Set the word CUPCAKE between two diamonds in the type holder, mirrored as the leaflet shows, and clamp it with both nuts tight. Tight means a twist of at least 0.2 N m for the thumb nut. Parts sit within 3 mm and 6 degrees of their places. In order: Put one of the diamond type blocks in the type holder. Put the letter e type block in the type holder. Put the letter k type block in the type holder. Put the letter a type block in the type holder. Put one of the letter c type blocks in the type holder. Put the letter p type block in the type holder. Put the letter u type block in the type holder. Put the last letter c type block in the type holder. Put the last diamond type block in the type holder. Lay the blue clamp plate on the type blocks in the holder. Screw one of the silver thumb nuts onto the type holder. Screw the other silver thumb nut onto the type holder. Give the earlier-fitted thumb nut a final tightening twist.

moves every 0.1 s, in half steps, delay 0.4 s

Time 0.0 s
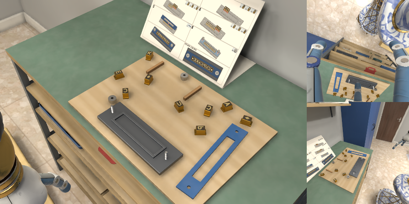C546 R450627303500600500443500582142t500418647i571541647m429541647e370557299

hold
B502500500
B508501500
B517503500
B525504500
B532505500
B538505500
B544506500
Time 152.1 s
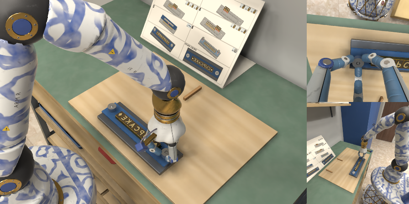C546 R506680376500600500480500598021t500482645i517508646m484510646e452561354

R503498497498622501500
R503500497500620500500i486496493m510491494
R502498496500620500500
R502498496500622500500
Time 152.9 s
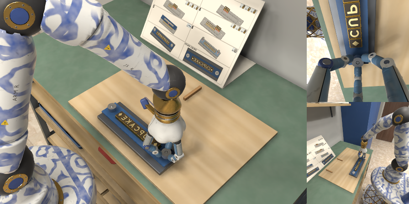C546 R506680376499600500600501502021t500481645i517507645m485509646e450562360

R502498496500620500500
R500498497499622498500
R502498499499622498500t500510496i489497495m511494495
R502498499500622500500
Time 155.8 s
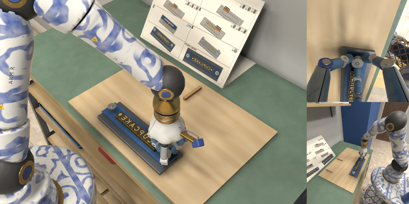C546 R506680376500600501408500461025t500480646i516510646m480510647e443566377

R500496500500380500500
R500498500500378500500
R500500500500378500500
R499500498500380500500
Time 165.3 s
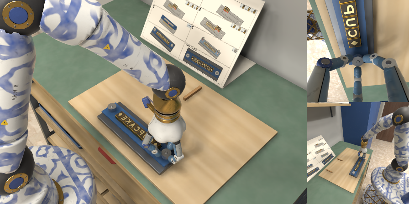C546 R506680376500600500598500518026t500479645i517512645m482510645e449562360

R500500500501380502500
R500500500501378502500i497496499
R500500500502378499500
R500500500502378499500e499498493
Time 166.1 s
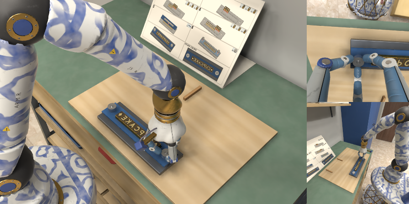C546 R506680376500600500462500593024t500481644i518510645m482510645e452561354

R500502500500428500500
R502500499500472500500
hold
hold
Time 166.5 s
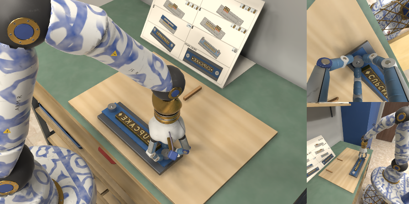C546 R506680376500600500404500529025t500480644i517510645m481510645e453561352

R501500502500504500500t500498502i504501502m498502501
Rt500500502
R500500500500506500500t500501502i504501502
R499500498500512500500i501501501
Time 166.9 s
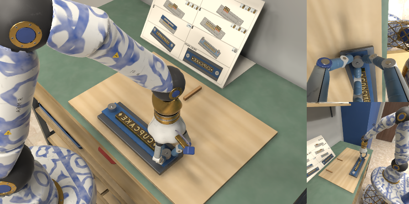C546 R506680376500600500400500497025t500480644i516510644m481510645e454562350

R500500500500530500500t500503498i494497498m506497498
R500500500500552500500t500502500i498499500m501499500
R500500500500582500500i497498500m503498500
R500498500498606501500t500501500i498499500m501499500
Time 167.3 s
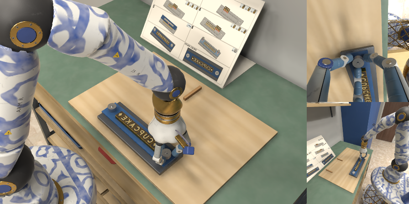C546 R506681376500600500400500499029t500479647i519511646m479512646e454562351

R500500500498618501500t500505497i493496497m507496497
R500500500500620500500t500509495i487494493m511493494
R500500500500620500500t500509496i486494493m511493494
R500500500498622501500
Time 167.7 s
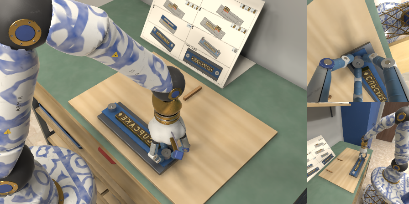C546 R506681376500600500407500536025t500481647i518510646m481511646e453562352

R501500502498624501500i487495494
R503498500500624500500
R502498499500622500500
R502500499500620500500
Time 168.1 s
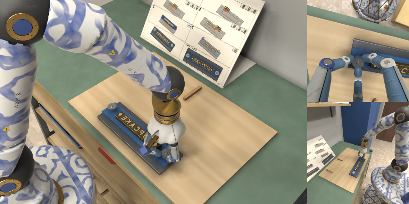C546 R506681376500600500467500594021t500483645i517509646m483510645e452561354

R503500500500622500500
R504498499500622500500
R504498499500622500500m508494496
R503500497497622500500
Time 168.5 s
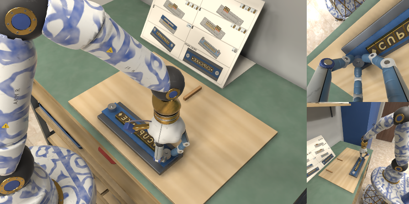C546 R506681376500600500553500585021t500483646i517509646m484510645e451562357

R503500497497624500500
R503500497500624500500
R503500497502622499500
R502498496499622498500t500510495i487497494e489504527
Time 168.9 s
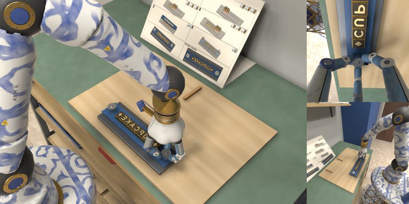C546 R506681376500600500599500513021t500482646i517508646m484509645e450562360

R502498496497622500500
R502500496499622498500
R502500496500622500500
R502498496500622500500
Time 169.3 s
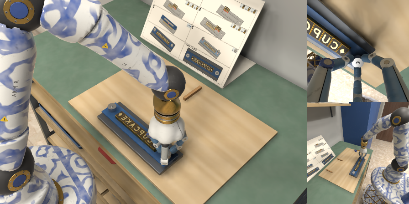C546 R506681376499600501573501431021t500481646i517508646m483509645e448563364

R502500496500622500500
R501500494499622498500i490496495m512496495
R501498494497622500500
R500498497498614501500
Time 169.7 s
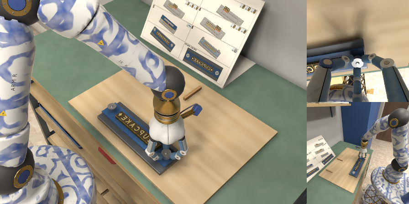C546 R506681376500600501493501400021t500481646i515509645m482508645e446564370

R500498497500574500500
hold
Ri490494495
hold
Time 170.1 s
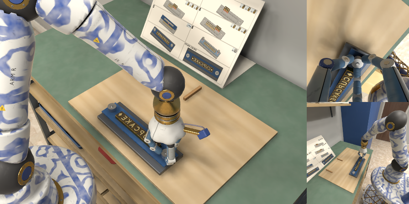C546 R506681376500600500418500442021t500482646i515509645m481509645e444566377

Rt500506497i493495496m509496496
Rt500502499i497499499m503499499
R500498497500494500500t500499500i500501500m499500500
R500498497500476500500t500499500i501501500m499501500
R500500497500452500500t500498500i502501500m499501500
R500500500500424500500
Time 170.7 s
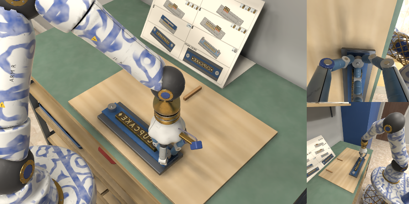C546 R506681376500600501404500472021t500482645i515510645m482509646e443567380

R500498500500402500500
R500496500500390500500
R500496500500388500500
R500498500500388500500m501500500
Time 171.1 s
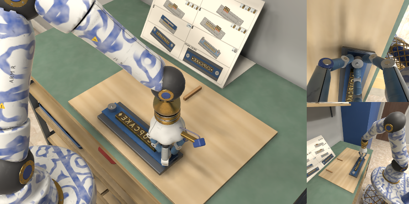C546 R506681376500600501410500456026t500480646i516511646m479510646e443566378

R500498500500390500500m501499500
R499498498500390500500
R499500498500388500500t500502499
R499500498500388500500
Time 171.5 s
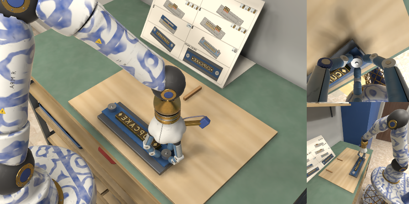C546 R506680376500600500465500406028t500479646i517511646m479511646e445564372

R500500500501390502500t500503499
R500500500501390502500
R500500500500388500500t500503499
R500498500500388500500
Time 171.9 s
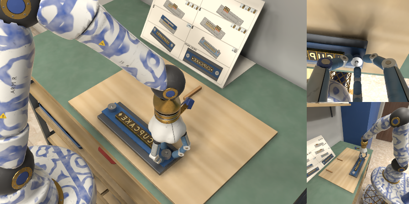C546 R506680376500600500544500410027t500478646i518511646m480510646e447563366

R500498500500388500500t500503499
R502500499500390500500
R502500499500390500500t500503499
R500500500501388502500
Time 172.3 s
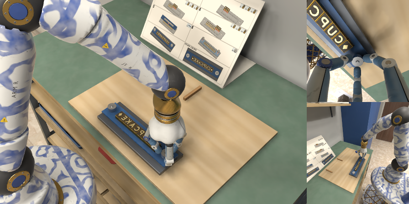C546 R506680376500600500595500470027t500479646i518511646m480510646e449562362

R500502500501388502500i499499499
R500504500500388500500
R500502500500396500500t500501499i499498499
R500500500500434500500
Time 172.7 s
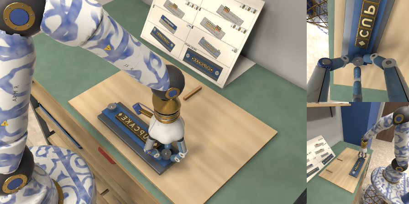C546 R506680376500600499587500549027t500480645i518512646m480510646e450562359

R500500500500474500500
Ri498498499
Rt500500501
Rt500496502i502500501m502500501
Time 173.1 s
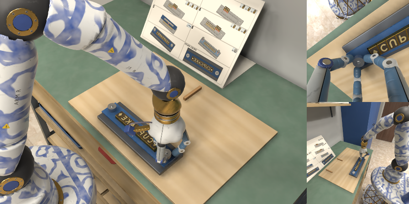C546 R506681376500600500526500596026t500481645i518512645m480510646e452562356

R502500499500504500500m504499501
R502500499500506500500i503501501m504499500
R500500500500506500500t500501500i501500500m501500499
R500500500500510500500t500509497i490494496m510495495e495500507
R500500500500528500500t500516493i480488490m519489489
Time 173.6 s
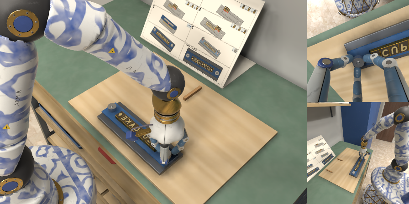C546 R506681376500600499515501599026t500480646i518511645m480510646e452562356

R500498500500550500500t500519490i475486484m525486483
R500498500500578500500t500514493i479489488m520488487
R500498500500598500500t500515492i478489487m521488486
R500498500500608500500t500517491i475488485m522486484
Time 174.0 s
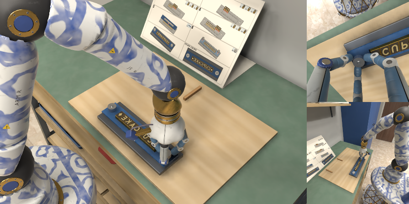C546 R506681376500600500520500598024t500480646i519511646m484509646e452562356

R500498500500610500500m523487485
R500498500500610500500i475489485m522487485
R500498500500610500500
R503498500500610500500
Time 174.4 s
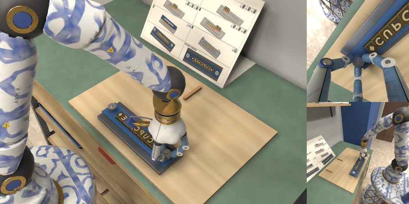C546 R506681376500600500567500575020t500482645i518509645m486508645e451562359

R503498500499610498500
R503498500499610498500
R503498500500606500500
R504498499500588500500
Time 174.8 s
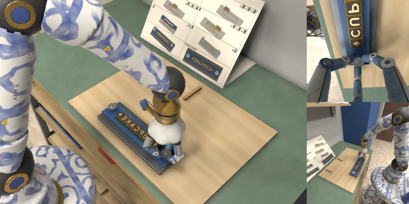C546 R506681376500600500600500504020t500482645i517509645m485508645e450562361

R504498499499568498500
R504498499499556498500i477489487
R503498497500554500500
R503498497500554500500
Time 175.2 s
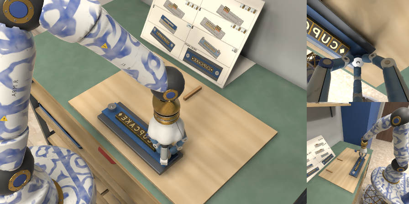C546 R506681376499600500573501432020t500482645i517509645m485507645e448563365

R503498497499554498500
R503498497499554498500
R505498496500554500500e494504518
R505498496500554500500
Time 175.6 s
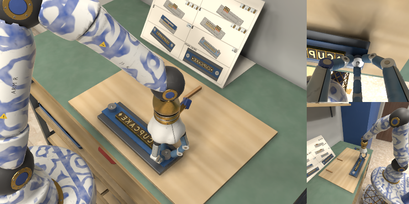C546 R506681376499600500536500407020t500482645i516509645m485507645e447563367

R505498496499554498500
R505498496499554498500
R505498496500554500500
R505498496500554500500i478490486m525488484
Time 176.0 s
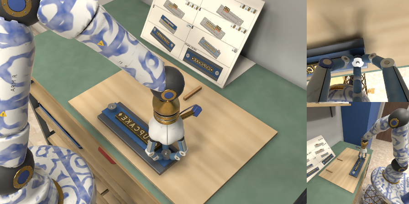C546 R506681376499600500497500400020t500481645i516508645m484507645e446564370

R505498496499554498500
R505498496499554498500
R505498496500554500500
R503498495500554500500
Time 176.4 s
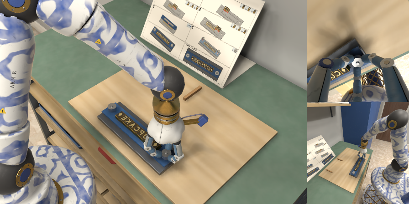C546 R506681376499600500459500409020t500482645i516508645m484507645e445565373

R503498495499554498500i477492487m523484484
R503498495499556498500
R503498495500552500500i476495487m521481484
R502498496500534500500i477497487m521479483
